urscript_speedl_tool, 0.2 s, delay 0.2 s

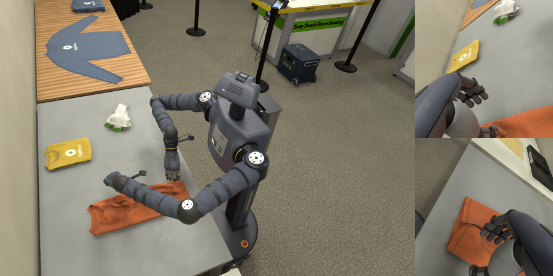R -71 1133 897, -1 100 6, 19 6 -98, 50, tips 15 14 124, 21 79 125, 4 79 125, -12 80 121, -28 82 110. L -334 1128 794, -7 99 12, 62 14 -78, 45, tips 15 -17 124, 21 -77 125, 4 -77 125, -12 -77 122, -28 -79 109. Base. Camera 2026, 6 69 72, 100 -8 0

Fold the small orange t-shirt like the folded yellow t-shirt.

speedl(in_tool([-0.129, -0.049, -0.033, -0.11, 0.08, 0.37]), a=5) # right
rq_move(122) # right
set_thumb([0.000, 0.000, 0.000]) # right
set_index([0.000, 0.000, 0.000]) # right
set_middle([0.000, 0.000, 0.000]) # right
set_ring([0.000, 0.000, 0.000]) # right
set_little([0.000, 0.000, 0.000]) # right
speedl(in_tool([-0.094, 0.090, -0.036, -0.18, 0.05, -0.54]), a=5) # left
rq_move(135) # left
set_thumb([0.000, 0.000, 0.000]) # left
set_index([0.000, 0.000, 0.000]) # left
set_middle([0.000, 0.000, 0.000]) # left
set_ring([0.000, 0.000, 0.000]) # left
set_little([0.000, 0.000, 0.000]) # left
set_base([0.000, 0.000, 0.00])
